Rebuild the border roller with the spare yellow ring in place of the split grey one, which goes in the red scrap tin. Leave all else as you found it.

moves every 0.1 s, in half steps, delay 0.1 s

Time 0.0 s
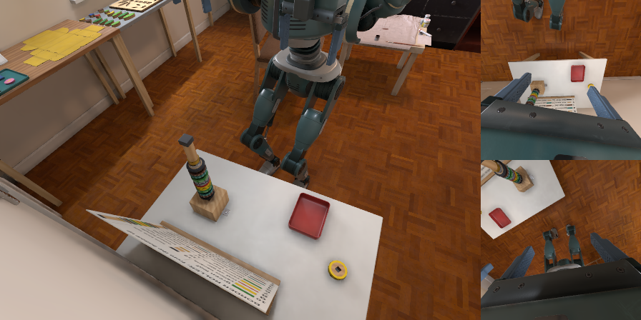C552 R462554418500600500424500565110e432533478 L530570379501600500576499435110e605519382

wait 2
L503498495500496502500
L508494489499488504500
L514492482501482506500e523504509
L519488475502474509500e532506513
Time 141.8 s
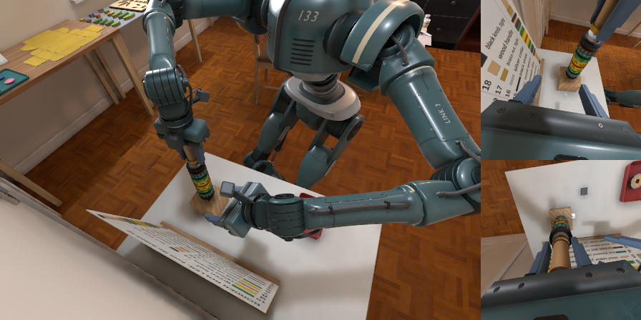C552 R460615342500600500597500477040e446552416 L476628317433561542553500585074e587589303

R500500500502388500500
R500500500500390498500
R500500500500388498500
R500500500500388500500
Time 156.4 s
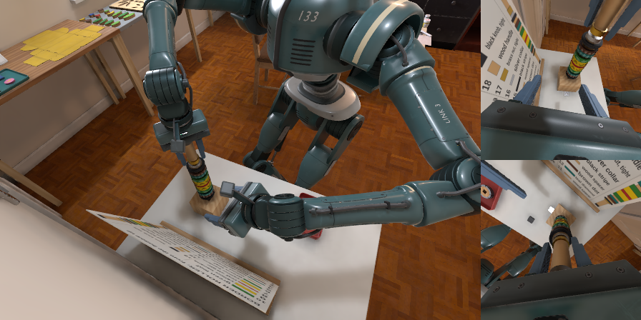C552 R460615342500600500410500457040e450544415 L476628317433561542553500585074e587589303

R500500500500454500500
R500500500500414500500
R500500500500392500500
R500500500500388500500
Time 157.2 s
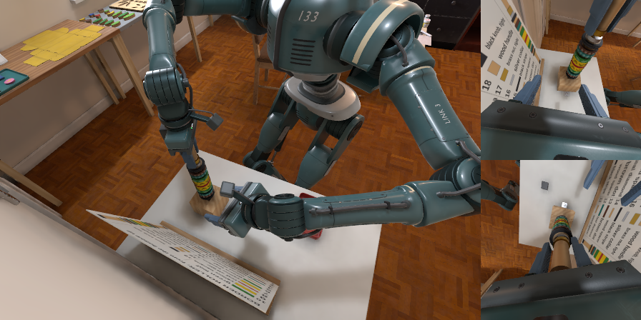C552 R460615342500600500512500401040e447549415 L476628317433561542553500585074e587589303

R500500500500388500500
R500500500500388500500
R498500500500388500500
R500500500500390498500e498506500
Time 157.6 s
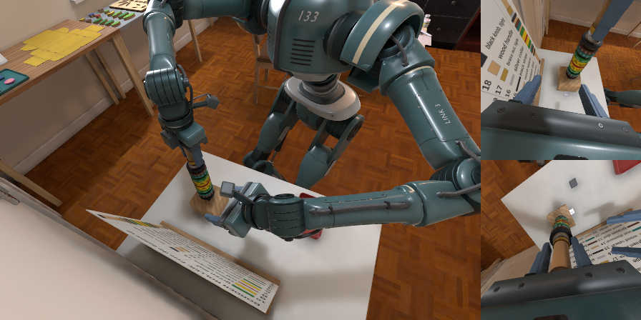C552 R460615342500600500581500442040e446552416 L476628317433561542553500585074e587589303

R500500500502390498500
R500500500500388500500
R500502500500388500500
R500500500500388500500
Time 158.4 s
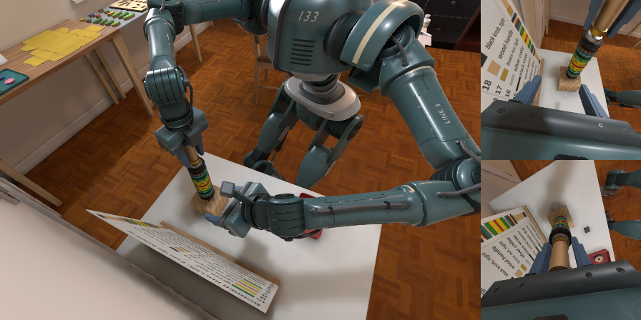C552 R460615342500600500552500585040e444556416 L476628317433561542553500585074e587589303

R500500498500388498500
R500500500500388498500
R500500500500388500500
R500500500502390500500
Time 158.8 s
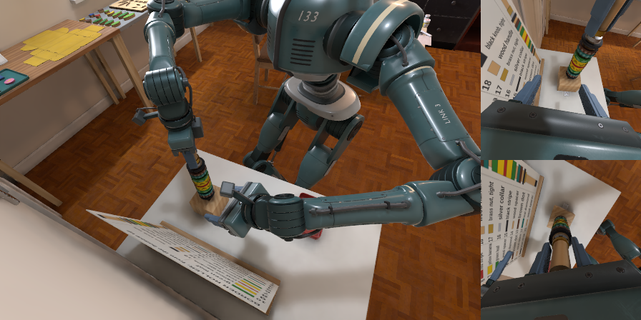C552 R460615342500600500472500596040e444558416 L476628317433561542553500585074e587589303

R500500500502390500500
R500502500500388500500
R500502500500388498500
R500500500500396498500
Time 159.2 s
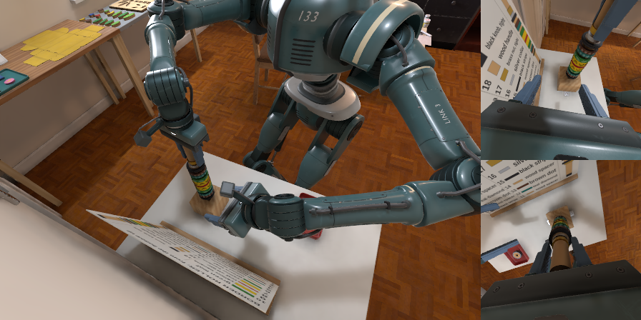C552 R460615342500600500411500545040e444560416 L476628317433561542553500585074e587589303

R500498500500434500500
hold
R500500500
hold
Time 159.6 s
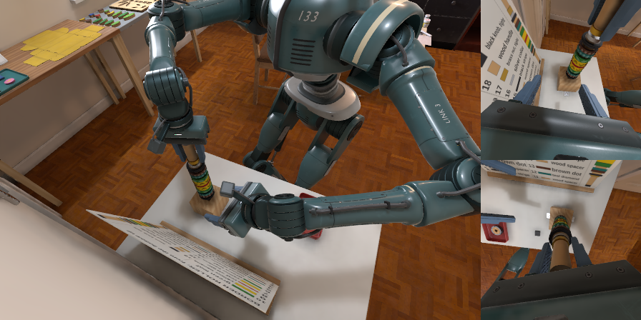C552 R460615342500600500400500507040e444561416 L476628317433561542553500585074e587589303

R500500500500500500481
R500500500
hold
hold
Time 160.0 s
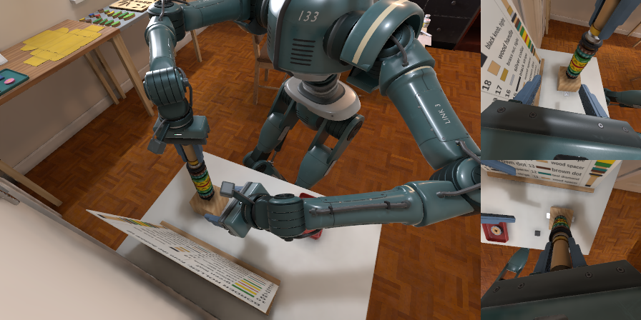C552 R460615342500600500400500507029e444561416 L476628317433561542553500585074e587589303

R500500500500508500500
R500500500500546500500
R500500500500588500500e502488498
R500500500500608500500
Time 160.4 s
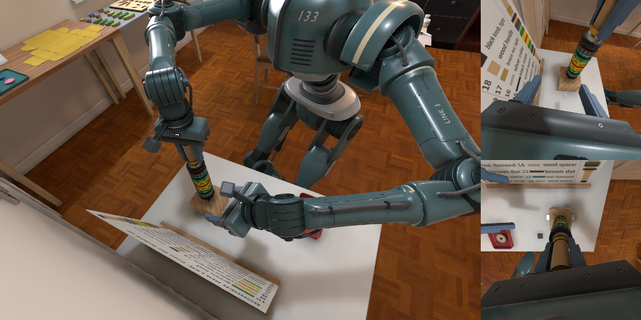C552 R460615342500600500404500529029e444561416 L476628317433561542553500585074e587589303

R500500500500610502500
R500500500500612502500
R500500500500612502500
R498500500500610502500
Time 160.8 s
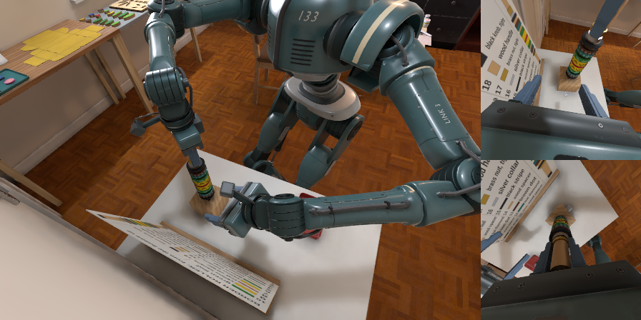C552 R460615342500600500457500590029e444559416 L476628317433561542553500585074e587589303

R498500500500610502500
R498500500500612502500
R498500500500612502500
R500500500500610502500
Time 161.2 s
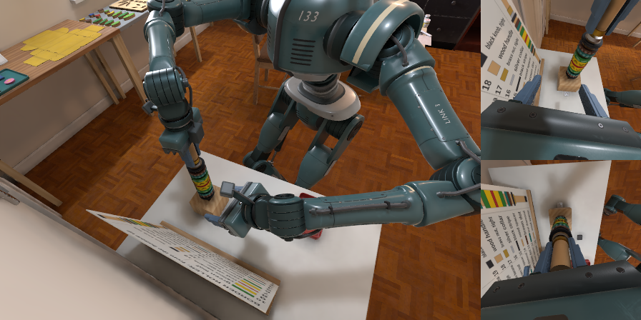C552 R460615342501600500536500593029e444558416 L476628317433561542553500585074e587589303

R500500502500610502500e505482497
R500500502500610502500
R500500502500610502500
R498500500502612502500
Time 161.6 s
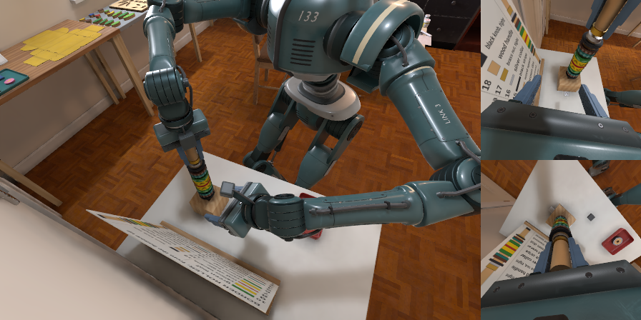C552 R460615342501600500593500537029e445555416 L476628317433561542553500585074e587589303

R498500500502610502500
R500500500500612502500
R500500502500612502500
R498500502500610502500
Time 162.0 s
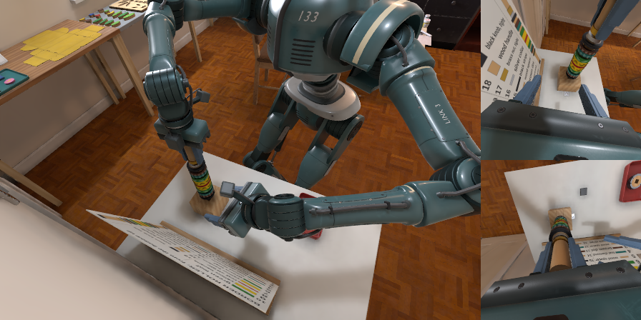C552 R460615342501600500590499457029e446553416 L476628317433561542553500585074e587589303

R500500500500610502500
R500500500502612502500
R500500500502612502500
R498500500500612502500
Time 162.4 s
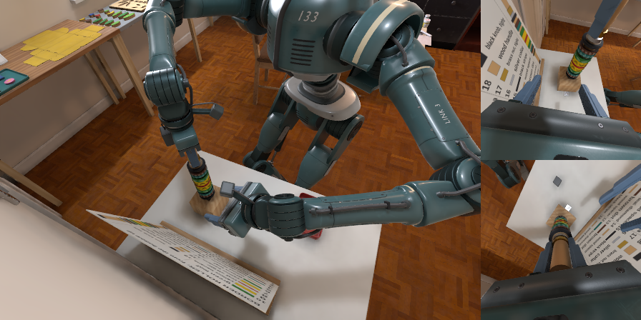C552 R460615342500600500531500405029e446551416 L476628317433561542553500585074e587589303

R498500502500612502500e508478500
R500500500500612500500
R500500500502610500500
R500500500502610500500
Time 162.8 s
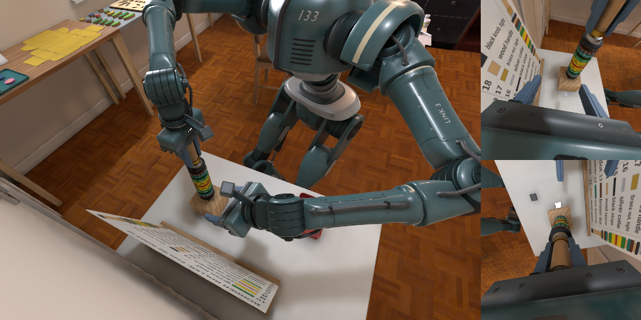C552 R460616342500600500451500413029e448547415 L476628317433561542553500585074e587589303

R500500500500602500500
R500500500500566500500
hold
R500500500500504500500
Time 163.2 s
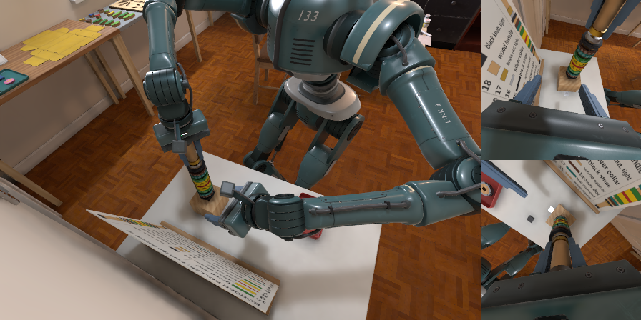C552 R460616342500600500411500455029e449545415 L476628317433561542553500585074e587589303

hold
hold
R500500500500500500514
R500500500500500500511
hold
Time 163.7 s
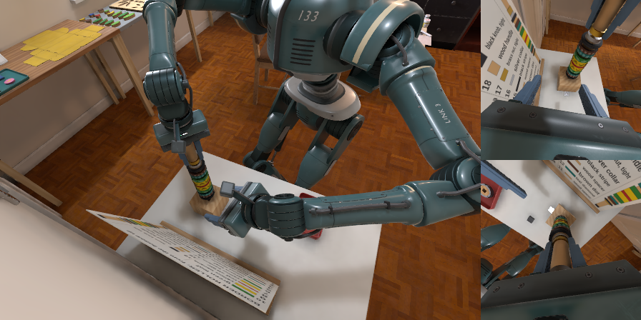C552 R460616342500600500410500456030e449544415 L476628317433561542553500585074e587589303

hold
R500500500500494500500
R500500500500458500500
R500500500500420500500
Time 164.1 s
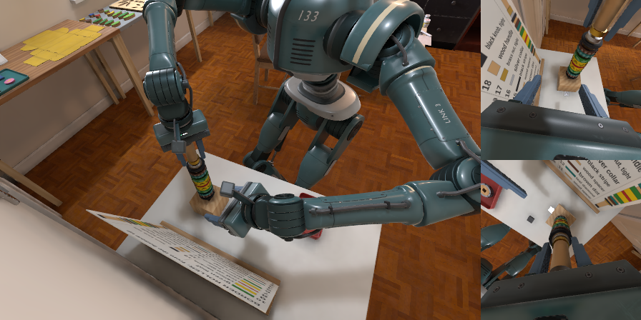C552 R460616342500600500411500454040e449545415 L476628317433561542553500585074e587589303

R500500500500400500500
R500500500502398500500
R500502500502398500500
R500500500500398500500
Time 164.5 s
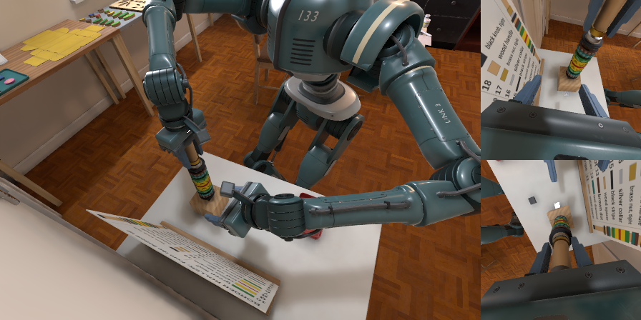C552 R460616342500600500458500409040e448548415 L476628317433561542553500585074e587589303

R500500500500396500500
R500500500500396500500
R500500500500398500500
R500500500500398500500
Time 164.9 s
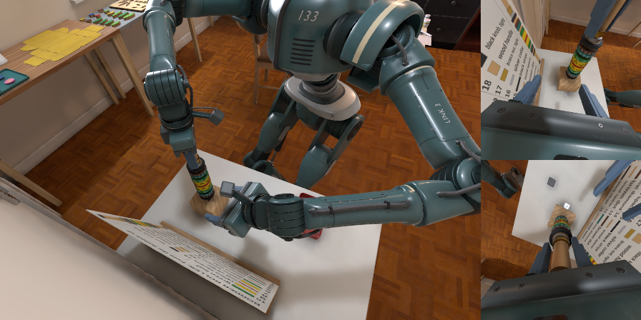C552 R460616342500600500533500406040e447551415 L476628317433561542553500585074e587589303

R500500500500398500500
R500500500500398500500
R500500500500398500500
R500502500502396498500
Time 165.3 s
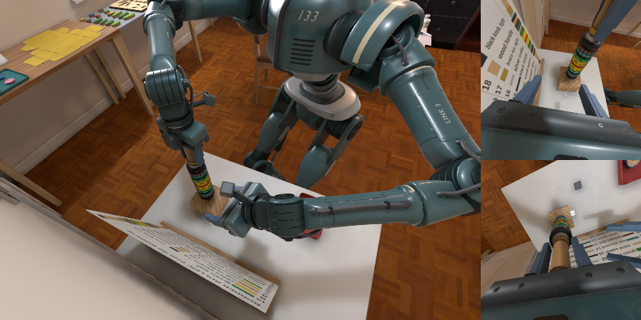C552 R460615342500600500589500454040e445553416 L476628317433561542553500585074e587589303

R500500500502396500500
R502500500500398500500
R500500500500398498500
R500500500500398498500e500500500
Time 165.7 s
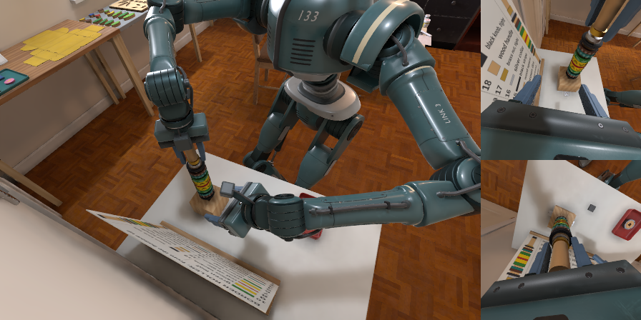C552 R460616342500600500596500528040e445556416 L476628317433561542553500585074e587589303

R500500500500398500500
R500500500500398500500
R500500500500396500500
R500500500500404500500
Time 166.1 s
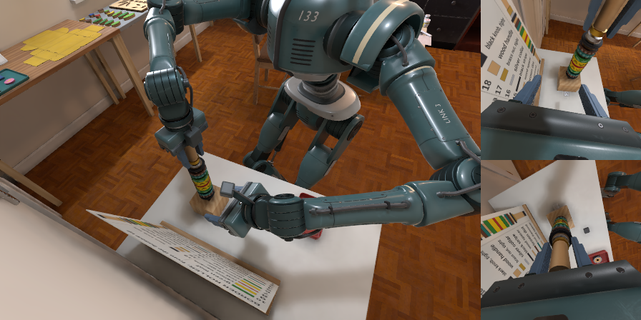C552 R460616342500600500551500586040e445556416 L476628317433561542553500585074e587589303

R500500500502440500500
R500502500502478500500
R500500500500496500500
R500500500
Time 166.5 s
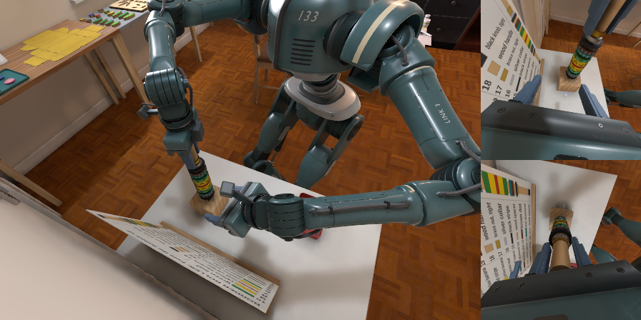C552 R460616342500600500506500600040e445558415 L476628317433561542553500585074e587589303

R500500500500500500481
hold
hold
hold
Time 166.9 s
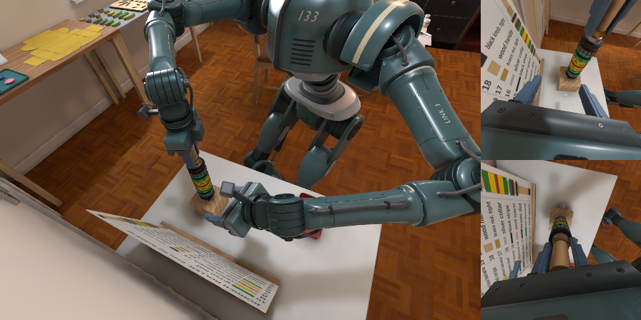C552 R460616342500600500506500600031e444558416 L476628317433561542553500585074e587589303

R500498500500508500500
R500498500500542500500
R500500500500578500500
R500500500498596500500
